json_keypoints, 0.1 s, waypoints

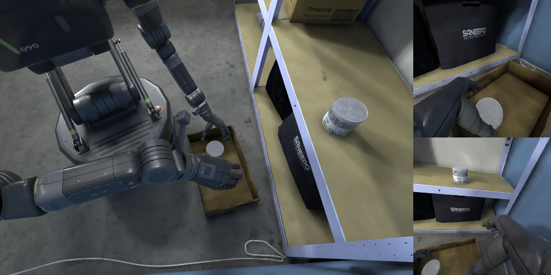R 521 239 479, -31 33 -89, 74 67 0, 96, tips 15 -10 124, 21 102 125, 4 103 125, -13 104 122, -28 103 103. L 301 366 148, 44 -33 -84, -60 -80 0, 96, tips 15 9 124, 21 -102 125, 4 -103 126, -13 -103 122, -28 -102 104. Camera 700 105 1030, -43 23 -87, 49 87 -1
{"right": {"points": [557.8, 199.1, 585.6, 478.0, 200.5, 478.9, 564.3, 278.0, 478.4], "thumb": [15.2, -9.8, 123.6], "index": [20.8, 102.5, 125.3], "middle": [3.7, 103.2, 125.0], "ring": [-12.5, 103.8, 121.8], "little": [-28.2, 102.6, 103.2]}, "left": {"points": [248.5, 404.9, 248.2, 266.5, 319.1, 147.7, 335.8, 412.1, 147.7], "thumb": [15.0, 9.2, 123.7], "index": [21.3, -102.2, 125.4], "middle": [3.7, -103.1, 125.5], "ring": [-12.6, -103.2, 121.8], "little": [-28.0, -102.0, 103.6]}}

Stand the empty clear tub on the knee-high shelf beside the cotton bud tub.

{"right": {"points": [558.0, 199.2, 585.4, 478.1, 200.6, 478.7, 564.5, 278.1, 478.2], "thumb": [15.3, -10.0, 123.5], "index": [20.7, 104.2, 125.2], "middle": [3.7, 103.4, 125.0], "ring": [-12.4, 103.8, 121.6], "little": [-28.2, 102.9, 103.6]}, "left": {"points": [259.5, 400.3, 222.7, 277.5, 314.6, 122.3, 346.8, 407.6, 122.2], "thumb": [15.0, 11.7, 123.2], "index": [21.3, -106.2, 124.4], "middle": [3.7, -105.6, 125.5], "ring": [-12.6, -107.2, 121.8], "little": [-28.0, -104.0, 102.6]}}
